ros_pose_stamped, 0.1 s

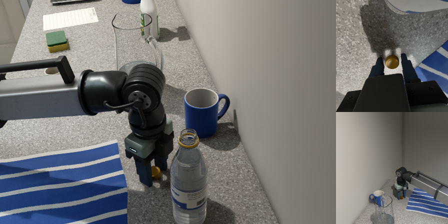R 801 378 922, 0 0 -100, 0 -100 0, 42. Camera 1133 16 1487, -48 61 -64, 81 58 -5
pose: {position: {x: 0.8008, y: 0.3777, z: 0.9220}, orientation: {x: -1.000, y: 0.000, z: 0.001, w: 0.001}}
gripper: {position: 0.0416}

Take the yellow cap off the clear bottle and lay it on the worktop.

pose: {position: {x: 0.8008, y: 0.3777, z: 0.9245}, orientation: {x: -1.000, y: 0.000, z: 0.000, w: 0.001}}
gripper: {position: 0.0816}
